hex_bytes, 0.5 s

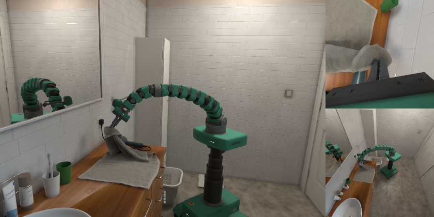R -318 401 1334, -56 79 -26, -75 -62 -24, 4. Camera 799, 1 20 98, 100 -3 0

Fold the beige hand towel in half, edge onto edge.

BBA7C9C5051996EA6AFFB
